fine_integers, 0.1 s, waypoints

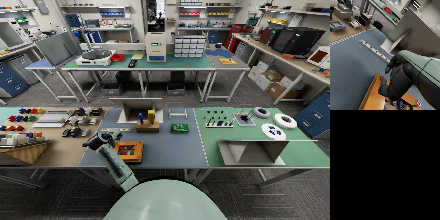R 516 362 74, 0 0 -100, 100 1 0, 10, tips 23 36 129, 24 77 131, 8 52 90, -13 48 79. Base. Head 0 45. Camera 111 0 811, 71 0 -71, 0 -100 0
51623,36159,7358,22034,22358,-7,979,2254,3570,12912,2360,7688,13068,834,5228,8968,-1340,4818,7945,0,0,0,14,7854

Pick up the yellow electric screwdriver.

53262,31828,12590,22039,22354,-38,1045,2249,3582,12911,2364,7620,13037,833,5252,8914,-1341,4823,7936,-65,0,-2,10,7871
